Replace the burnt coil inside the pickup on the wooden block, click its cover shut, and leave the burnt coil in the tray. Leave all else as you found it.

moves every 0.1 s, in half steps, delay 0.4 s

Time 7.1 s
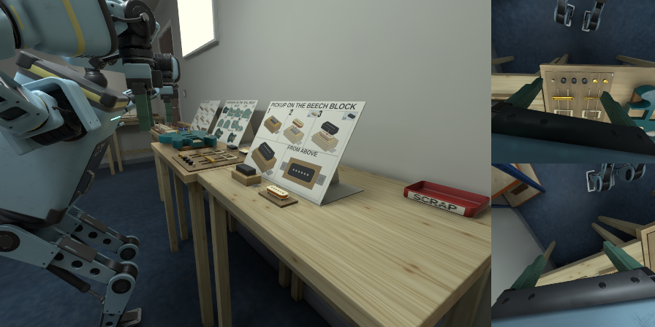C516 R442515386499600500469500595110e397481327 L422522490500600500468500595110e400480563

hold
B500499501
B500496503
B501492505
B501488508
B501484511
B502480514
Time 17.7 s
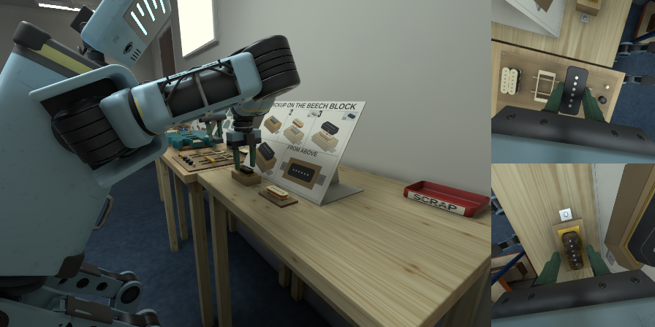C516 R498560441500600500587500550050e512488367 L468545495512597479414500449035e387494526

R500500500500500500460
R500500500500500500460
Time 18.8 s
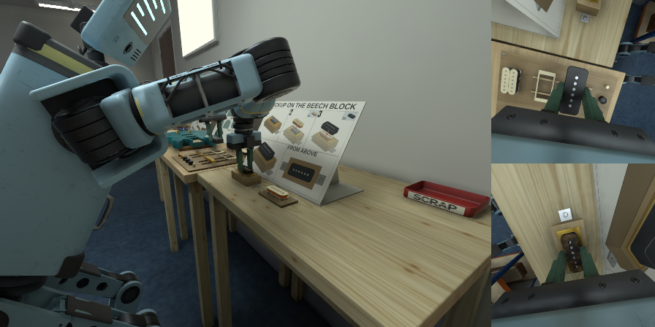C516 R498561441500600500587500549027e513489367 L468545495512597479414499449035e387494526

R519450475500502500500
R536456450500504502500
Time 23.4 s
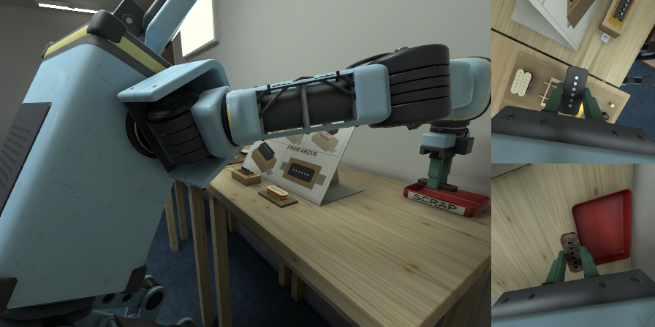C516 R616555383500600500589500547027e555499333 L480545495516597482427500432035e393494508

L498498500500500498500
hold
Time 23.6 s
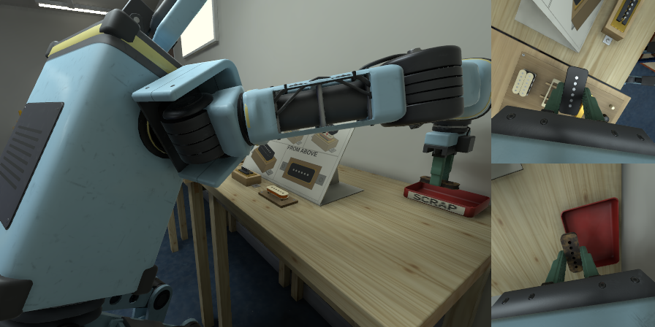C516 R621555387500600500587500549027e563499336 L482545496517597482429499430035e395494506

R500500500 L500500500
hold
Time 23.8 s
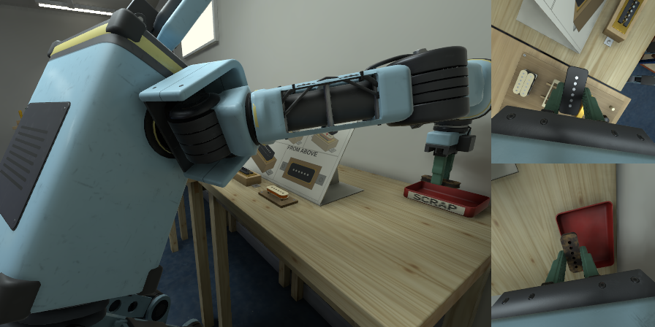C516 R622555388500600500587500549027e564499337 L482545496517597482429499429035e395494505

hold
hold
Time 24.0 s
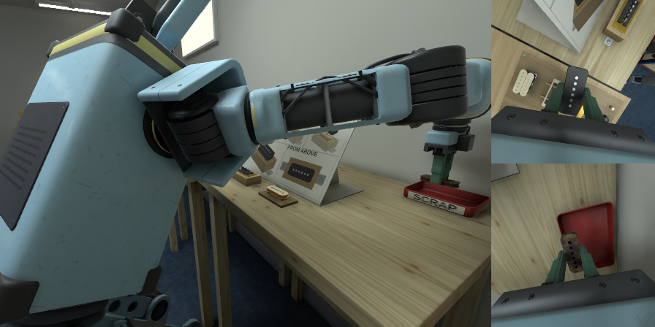C516 R621555388500600500587500549027e564499337 L481545495518597482429500429035e395494505

R502500500
R515510505
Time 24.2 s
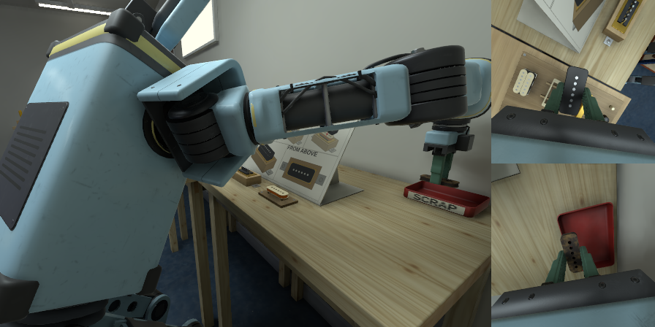C516 R621555388500600500587500549027e564499337 L481545495518597483429500429035e394494505

R527520509
R530532512
R526540511
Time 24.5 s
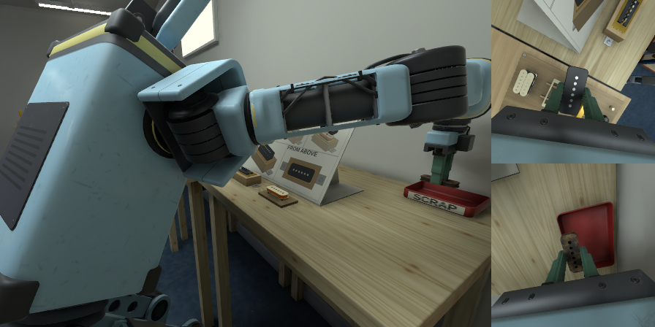C516 R622555388500600500587500549027e564499337 L481545495518597483429500429035e394494505

R515544505500498500500
R506542501
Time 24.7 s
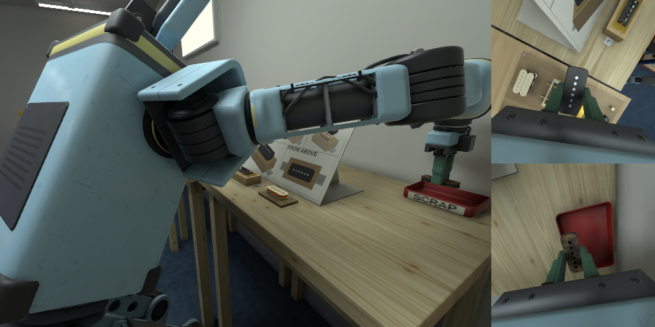C516 R623556388500600500587500549027e564499338 L481545495518597483429500429035e394494505

R502532498
R500520500500500500515
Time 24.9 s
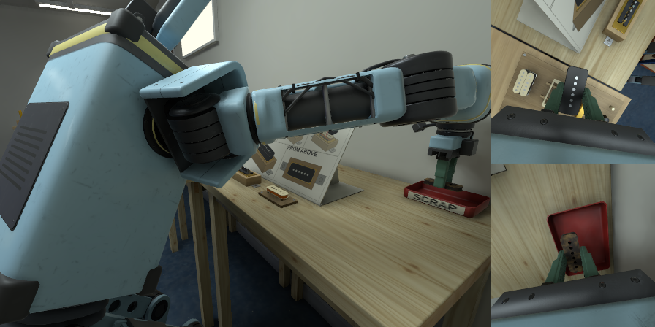C516 R627560390500600500587500549027e565502345 L481545496518597483429500429035e394494505

R500510500
hold
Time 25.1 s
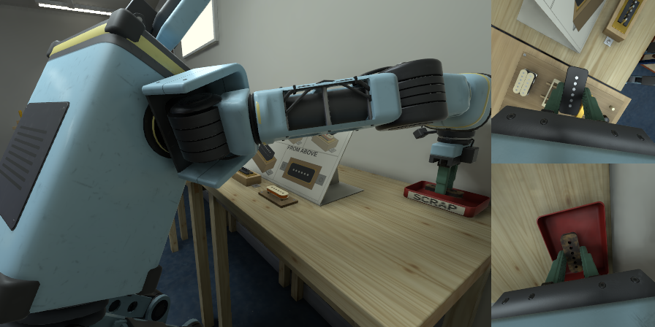C516 R628564390500600500587500550027e565503346 L481545496518597483429500429035e394494505

hold
hold
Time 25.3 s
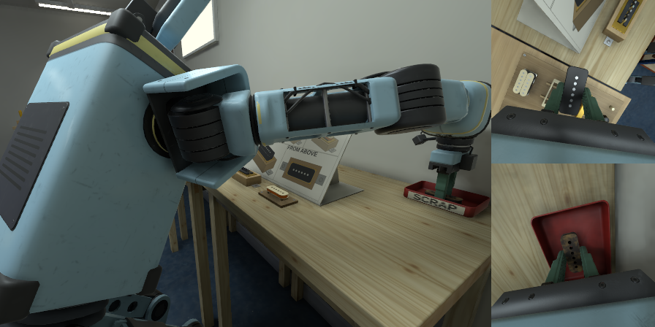C516 R628568390500600500587500550027e565504347 L481545495518597483429500429035e395494505

hold
R500482500
